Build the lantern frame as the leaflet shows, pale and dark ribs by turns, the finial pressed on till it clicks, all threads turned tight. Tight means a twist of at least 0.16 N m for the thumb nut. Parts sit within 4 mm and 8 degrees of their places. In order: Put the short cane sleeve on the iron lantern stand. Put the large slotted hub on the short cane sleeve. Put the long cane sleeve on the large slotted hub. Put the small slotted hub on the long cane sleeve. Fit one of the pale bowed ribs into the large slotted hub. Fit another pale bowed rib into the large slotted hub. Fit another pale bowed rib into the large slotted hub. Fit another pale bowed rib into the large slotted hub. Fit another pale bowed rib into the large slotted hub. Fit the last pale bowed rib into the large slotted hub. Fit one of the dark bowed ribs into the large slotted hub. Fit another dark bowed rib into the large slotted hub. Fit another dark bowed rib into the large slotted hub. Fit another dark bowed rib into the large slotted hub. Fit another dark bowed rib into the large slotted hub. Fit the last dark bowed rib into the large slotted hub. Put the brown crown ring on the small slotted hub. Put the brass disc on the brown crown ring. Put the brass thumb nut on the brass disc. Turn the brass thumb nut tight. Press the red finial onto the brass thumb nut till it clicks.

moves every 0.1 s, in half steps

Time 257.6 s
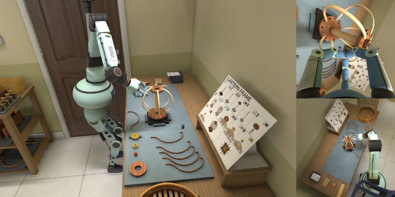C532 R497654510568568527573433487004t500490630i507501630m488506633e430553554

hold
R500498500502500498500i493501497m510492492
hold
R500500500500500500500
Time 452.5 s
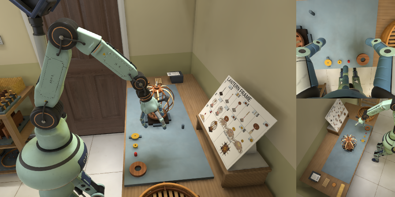C532 R510660444529596500452514413110t500437647i554532646m445531647e427541435

R445570437504524520500
R445568437504526518500
R447568437502528518500
R447568435502528520500
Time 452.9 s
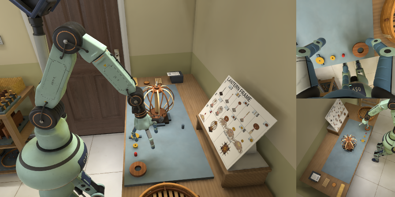C532 R498676430516599498435509425110t500437647i554532646m445531647e433544431

R447568435504528518500
R447566437504528518500
R452560445504528516500
R463548456501522512500
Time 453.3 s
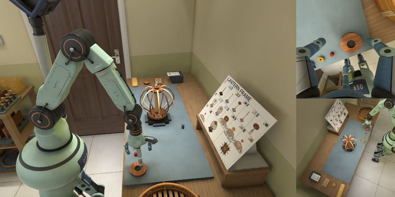C532 R487689417503600500420503441110t500437647i554532646m445531647e441550424

R475532471501514508500
R486516485500508504500
R493506495500504502500
hold
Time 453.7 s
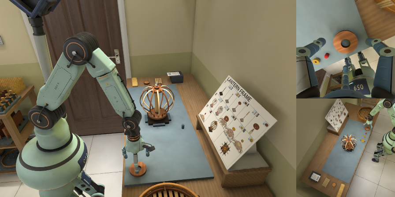C532 R484693414500600500417500445110t500437647i554532646m445531647e444552422

hold
hold
R502518500
R502536498
R502548498
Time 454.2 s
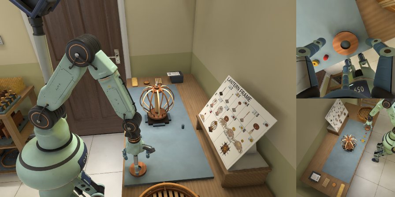C532 R484696414500600500417500445110t500437647i554532646m445531647e447555421

R502550500498498500500
R500544500
R500532500500500500500
R500518500
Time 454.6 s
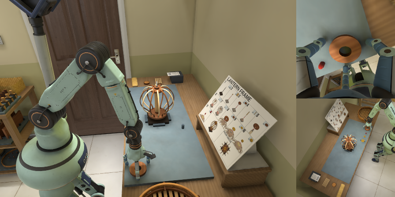C532 R484705413500600499417499444110t500437647i554532646m445531647e454561420

hold
hold
Rt500508500i494497500m505497500
R500500500t500514500i489494500m510494500
